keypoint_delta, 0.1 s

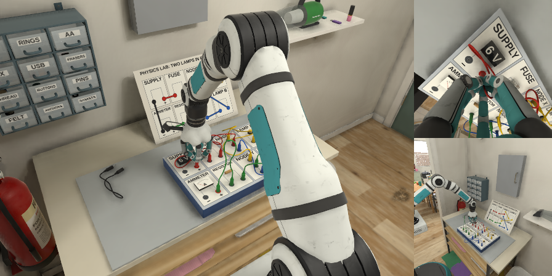R -28 713 769, 0 100 0, 87 0 49, 2, tips 0 -6 145, 8 -1 146, 5 8 146, -5 9 146, -9 -2 146. Base. Camera 811, 1 63 77, 100 -1 0

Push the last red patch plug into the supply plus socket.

R500509499504500502496500498t500501500i495497499m497492498r503491498l507499498 B500500500
